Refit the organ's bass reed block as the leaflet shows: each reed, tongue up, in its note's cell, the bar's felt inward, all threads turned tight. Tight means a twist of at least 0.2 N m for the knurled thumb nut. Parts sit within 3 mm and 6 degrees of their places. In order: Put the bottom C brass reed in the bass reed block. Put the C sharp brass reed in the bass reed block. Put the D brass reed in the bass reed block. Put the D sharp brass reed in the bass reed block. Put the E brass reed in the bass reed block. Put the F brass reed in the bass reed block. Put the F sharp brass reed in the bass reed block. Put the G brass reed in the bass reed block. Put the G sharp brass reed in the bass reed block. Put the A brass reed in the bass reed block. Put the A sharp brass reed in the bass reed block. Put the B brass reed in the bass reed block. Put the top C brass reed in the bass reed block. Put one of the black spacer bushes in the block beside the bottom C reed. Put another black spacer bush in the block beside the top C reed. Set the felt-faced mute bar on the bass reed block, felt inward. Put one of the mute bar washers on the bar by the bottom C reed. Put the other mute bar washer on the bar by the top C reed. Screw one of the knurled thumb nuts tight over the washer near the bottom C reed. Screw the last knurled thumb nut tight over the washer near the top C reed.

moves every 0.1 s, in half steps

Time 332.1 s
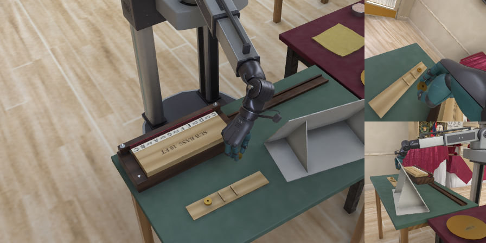C545 R526795505500600500425500434020t515528622i524563623m506563622r492528564l483531557e537742550

hold
Rm500496498
B493502500
B482507500
B469511500
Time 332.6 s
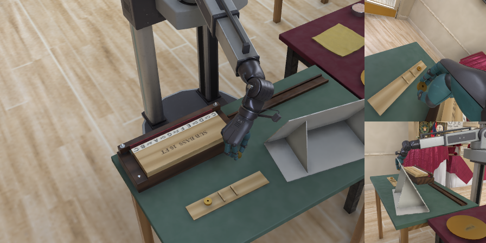C545 R525796508500600500425500434020t515528622i524563623m506563622r492529564l483531556e536742554

B458515501
B450518501
B446519501
B443520501
B444520501
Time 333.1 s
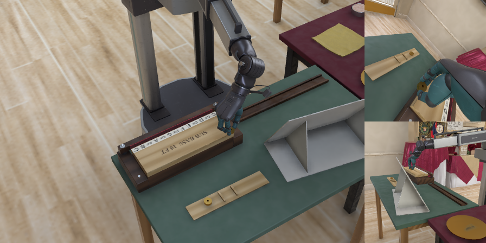C545 R521795537500600500425500434020t515528622i524563623m506563622r492529564l483531556e532742582

B448519501
B455516500
B466512500
B478508500
B490504500
